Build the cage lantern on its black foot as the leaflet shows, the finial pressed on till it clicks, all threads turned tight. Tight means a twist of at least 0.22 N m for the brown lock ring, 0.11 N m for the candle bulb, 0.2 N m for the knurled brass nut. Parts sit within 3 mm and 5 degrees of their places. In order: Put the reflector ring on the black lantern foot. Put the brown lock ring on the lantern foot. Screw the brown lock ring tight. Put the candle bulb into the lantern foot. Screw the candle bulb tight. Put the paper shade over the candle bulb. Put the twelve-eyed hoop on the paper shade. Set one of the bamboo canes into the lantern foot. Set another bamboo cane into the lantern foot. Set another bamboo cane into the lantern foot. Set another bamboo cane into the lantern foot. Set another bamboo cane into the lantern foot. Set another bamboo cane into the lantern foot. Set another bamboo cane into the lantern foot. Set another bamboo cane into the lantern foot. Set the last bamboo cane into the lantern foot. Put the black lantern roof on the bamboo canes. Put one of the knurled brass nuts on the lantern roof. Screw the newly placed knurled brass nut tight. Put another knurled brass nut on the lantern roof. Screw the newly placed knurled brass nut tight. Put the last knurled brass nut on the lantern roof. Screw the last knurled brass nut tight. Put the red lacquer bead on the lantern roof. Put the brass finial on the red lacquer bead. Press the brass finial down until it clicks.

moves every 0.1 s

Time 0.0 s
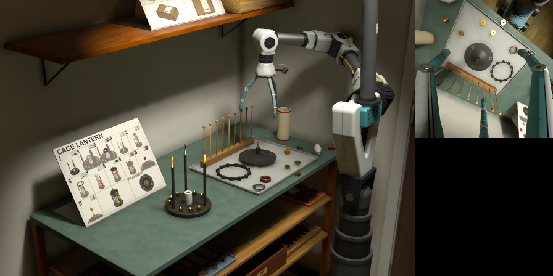C522 R561709840500600500438500421175t500404700i583548700m417548700e643649872

R500499498
B500503500
B501512500
B502525500
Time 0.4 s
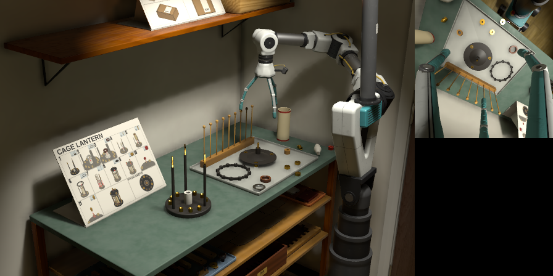C522 R560710840500600499438499421175t500404700i583548700m417548700e641649870

B503538500
B504549500
B505558500
B505563500
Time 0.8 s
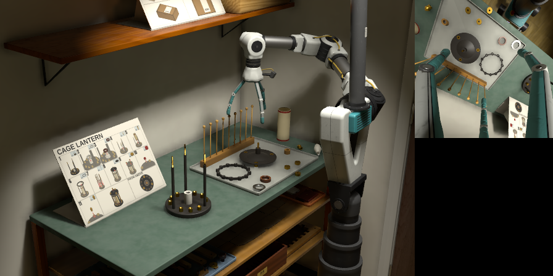C522 R544709822500600500438500421175t500404700i583548700m417548700e626648855

B505565500
B505565500
R503499502 B505563500
B505559500
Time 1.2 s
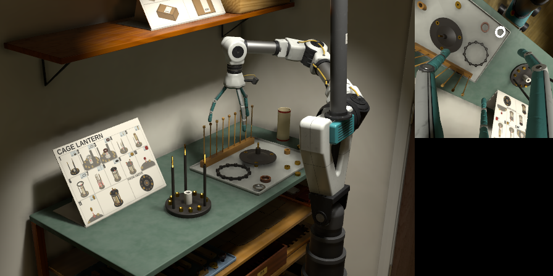C522 R525709801500600500438500421175t500404700i583548700m417548700e609649835

B504553500
B504544500
B503533500
B502521500
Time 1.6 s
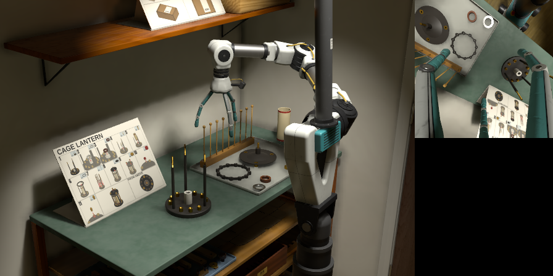C522 R513709788500600500438500421175t500404700i583548700m417548700e597649822

B500509500
hold
hold
hold
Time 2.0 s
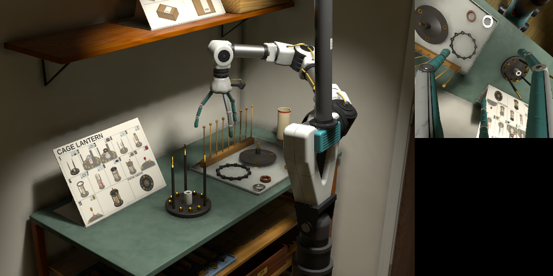C522 R514709789500600500438500421175t500404700i583548700m417548700e596650820

hold
hold
hold
hold
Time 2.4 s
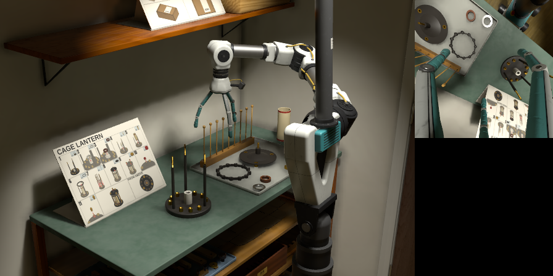C522 R513709788500600500438500421175t500404700i583548700m417548700e595649820

hold
hold
R502500498500497500500t500503500i498499500m502499500
R503502498500493500500t500508500i493496500m507496500
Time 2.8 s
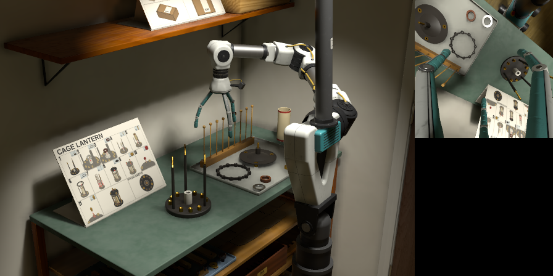C522 R513710788500600500440500420175t500406700i582547700m418547700e595649820

R506506497500486500500t500512500i490494500m510494500
R508510497500478500500t500511500i490495500m510495500
R512514496500468500500t500511500i491495500m509495500
R515518495500460500500t500511500i491495500m509495500
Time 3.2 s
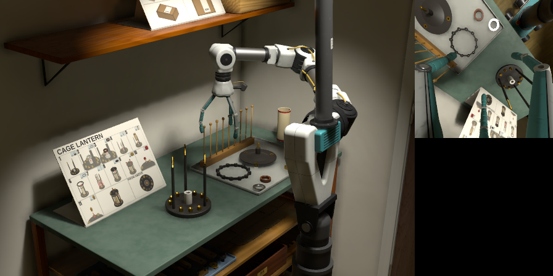C522 R516713788500600500463500407144t500422700i568540700m432540700e597652821

R517521495500454500500t500511500i491494500m509494500
R518522495500451500500t500511500i491494500m509494500
R519523495500449500500t500511500i491494500m510494500e518516507
R519523495500448500500t500511500i490495500m510495500
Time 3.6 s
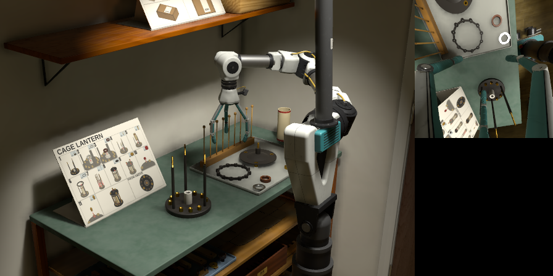C522 R522721786500600500517500401114t500437700i556532700m445532700e601657823

R520523495500448500500t500511500i490495500m510495500
R519523495500448500500t500511500i490495500m510494500
R519523495500448501500t500511500i490494500m510494500
R519523495500448500500t500512500i490494500m510494500
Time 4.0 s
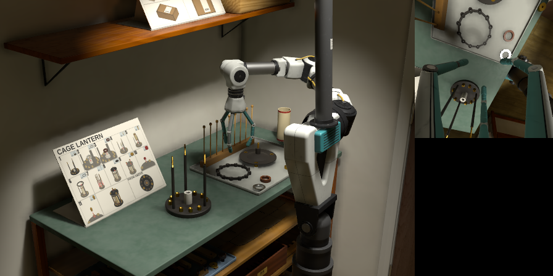C522 R528729785500600500569500428085t500452700i543525700m457525700e606663825

R519523495500448500500t500505500i491495500m504498500e520514504
R519523495500449500500t500504500i496497500m504497500
R519523495500449500500t500504499i496498499m505497499
R520524494500448500500t500514498i485492497m517490497
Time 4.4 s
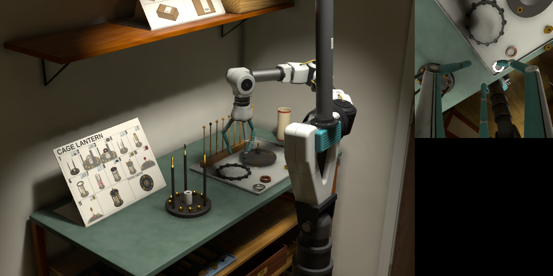C522 R534736784500600500596500471071t500459700i536521700m463521700e612667826

R519524495500448500500t500502500i497499500m502499500
R519523495500448500500t500496501i504502501m496502501
R519522495500448500500e520511501
R519523495500448500500t500497500m497502500e519509500
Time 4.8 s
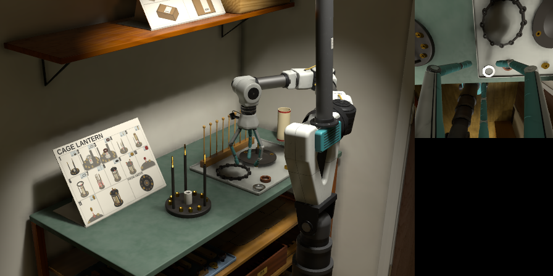C522 R540744783500600500596500530067t500460700i535520699m465520699e617672826

R519523495500448501500
R519523495500448500500
R519523495500449500500
R518522495500451500500
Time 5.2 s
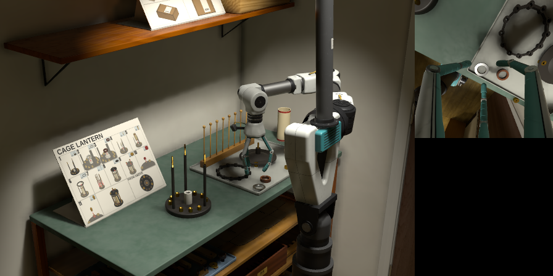C522 R547753781500600500557500582070t500459699i536521700m464521699e622675826

R516519496500456500500
R514516496500463500500
R510511497500473500500
R507508497500482500500
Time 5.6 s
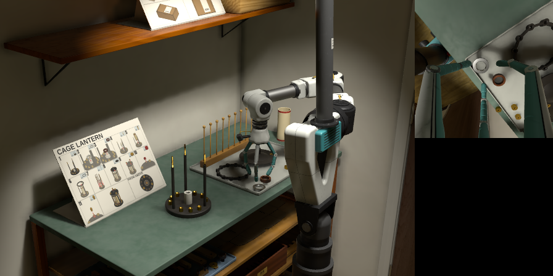C522 R551758781500600500520500598070t500459699i536521700m464521699e626678826

R504504498500490500500
R502501498
Re505497500
hold
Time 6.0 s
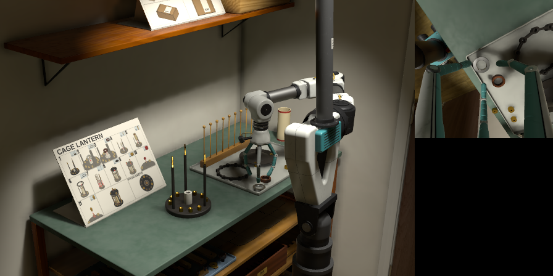C522 R552759780500600499514500599070t500459699i536521700m464521699e627679826

hold
hold
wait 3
R499498497
hold
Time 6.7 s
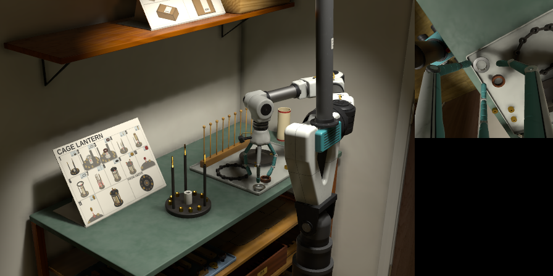C522 R552759780500600499514501599070t500459699i536521700m464521699e627678826

hold
hold
hold
R501507498
R501516498
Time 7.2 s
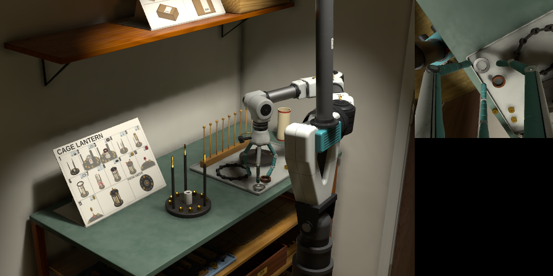C522 R552760780500600499514500599070t500459699i536521700m464521699e627678826

R501523498501500500500
R501524499
R500522498
R500518498
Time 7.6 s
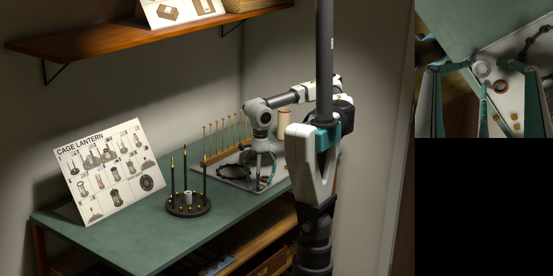C522 R552768780500600500514500599070t500459699i536521700m464521699e626681826

R501512498
hold
hold
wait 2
Rt500505500i496497500m504498500
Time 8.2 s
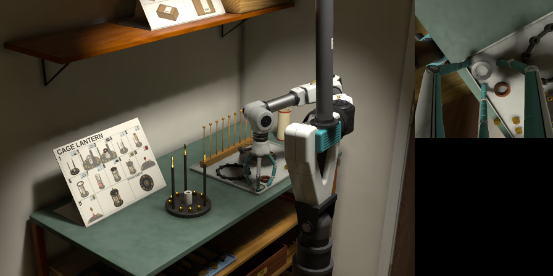C522 R552771780500600500514500599070t500459699i536521700m464521699e626683826

hold
Rt500505500i496498500m504498500
Rt500505500i495498500m504498500
Rt500505500i495498500m504498500
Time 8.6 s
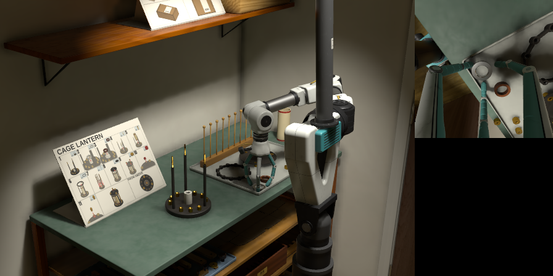C522 R552770780500600500514500599060t500464699i531518700m468519699e626683826

Rt500505500i496497500m504497500
Rt500505500i496497500m504497500
Rt500505500i496497500m504497500
Rt500499500i495498500m499500500
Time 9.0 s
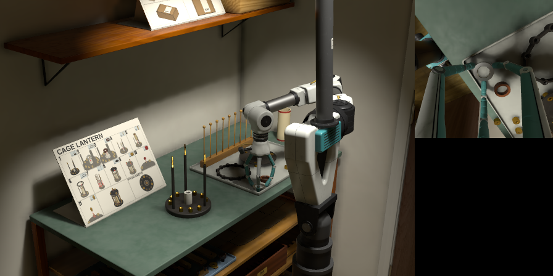C522 R552770780500600500514500599049t500470700i526515700m472516700e626683826

Rt500503499i496498499m504498499
Rt500508498i492495498m510494498
Rt500510498i490494497m513493497
hold
Rm511493497
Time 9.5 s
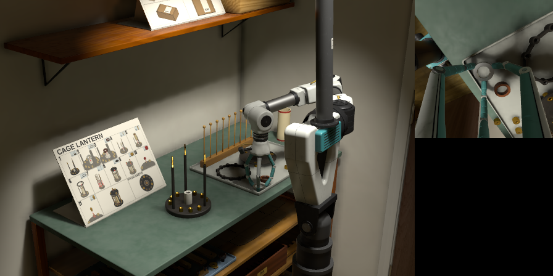C522 R552770780500600500514500599047t500471699i524514700m473516700e626683826

R499493499m511492497
R499483498
R492471495
R481461490500501500500e482483502
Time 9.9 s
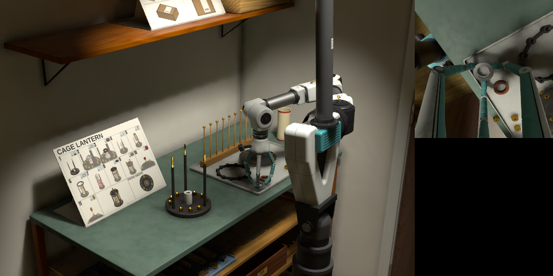C522 R551766780500600500514500599046t500471699i524514700m473516699e625681826

R467455484500503500500
R456452479500504500500
R450450475500505500500
R447450474500505500500
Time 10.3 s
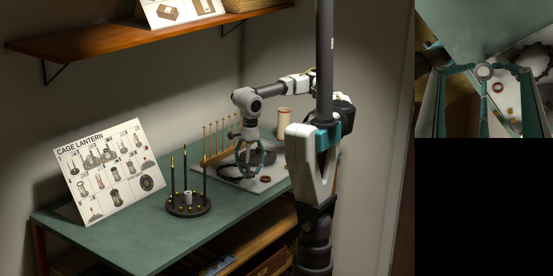C522 R539752774500600500518500598046t500471699i524514700m473516699e610674826

R446450473500505500500
R446451472500505500500
R446452471500505500500e442472481
R445454469500505500500
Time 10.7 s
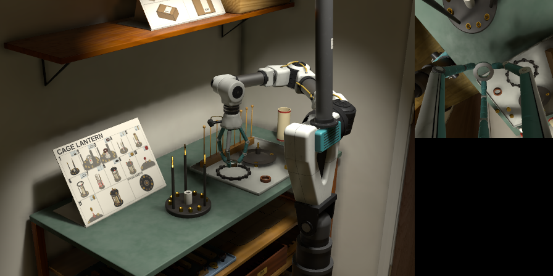C522 R521736766501600500524500597046t500471699i524514700m473516699e588667822

R445455468501505501500
R444457467500505501500
R445459466500505501500
R445460465500505501500
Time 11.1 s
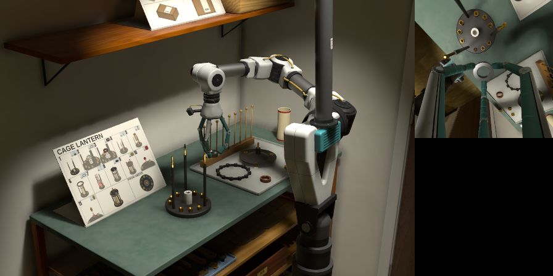C522 R505723758501600500529500596046t500471699i524514700m473516699e569658813

R449464466500504501500
R454469469500504501500
R464476475m510491497
R474483482
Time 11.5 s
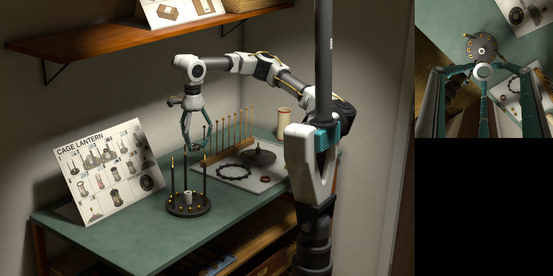C522 R488712747501600500533500594046t500471699i524514700m473516699e555652801

R485489488501501501500
R493494494
hold
hold
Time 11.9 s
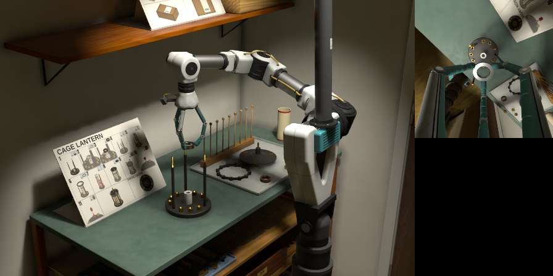C522 R482709744500600501535500594046t500470699i524514699m472515699e551650797

hold
hold
R499510498499501500500
R497522497i491493497m511493497
R497540498e497520505
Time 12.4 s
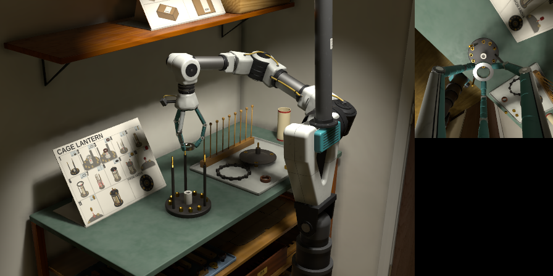C522 R482711744500600500535500594046t500470699i524514699m472515699e551652798

R498553498e497525506
R500564498e497531507
R501569498e497535507
R501569499
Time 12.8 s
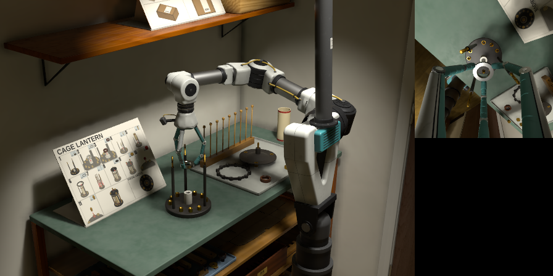C522 R481731744500600500535500593046t500470699i524514699m472516699e550661800

R501563499
R501550498
R501537498
R500522498
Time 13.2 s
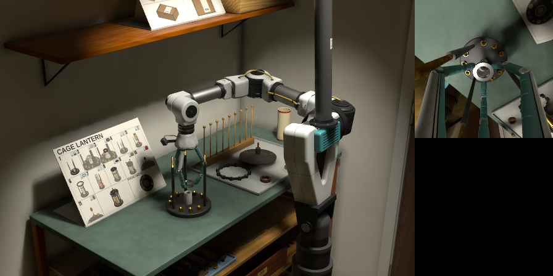C522 R481748744500600500536500593046t500470699i524514699m472516699e549670801

hold
hold
Ri492494498
hold
hold
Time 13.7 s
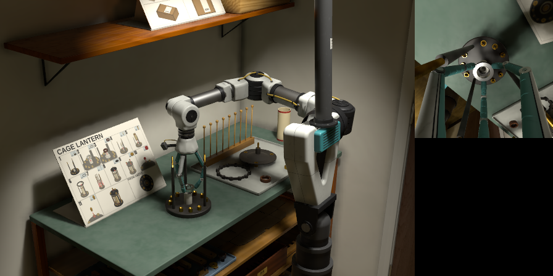C522 R481752744500600500536500593046t500470699i524514699m472516699e549672801

R500504499
R501509499501501499500
R501514499
R500517499
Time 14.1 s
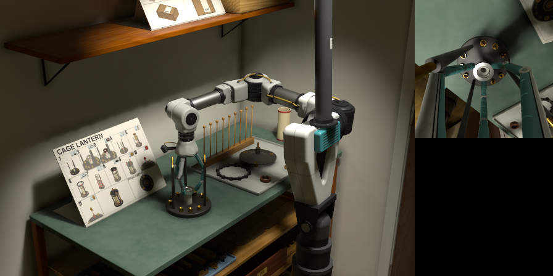C522 R481755744501600500536500593046t500470699i524514699m473516699e549673801

R500522499
R500527499
R500527499
R500523499
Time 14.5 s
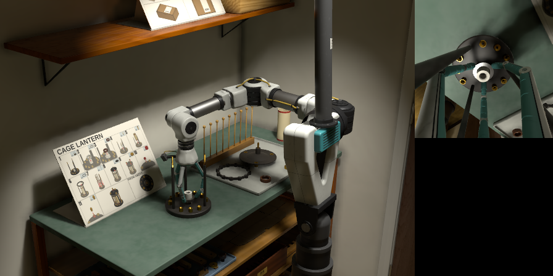C522 R481763744501600500536499593046t500470699i524514699m473516699e548678800

R501514499
hold
hold
hold
hold
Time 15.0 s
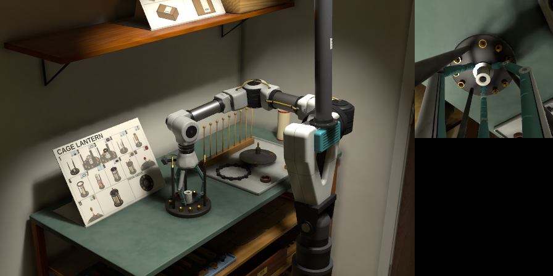C522 R482767744501600500536499593047t500470699i525514699m472516699e548680800

Rt500504499i496498499m505496499
R500498499t500501500i500500501m500500501
Rt500499500i501500500m499501500
Rt500498500i501501500m499501500
Rt500498500i502501499m498501499
R500497498t500498500i503501500
R500489498t500495500i506504500m496502500
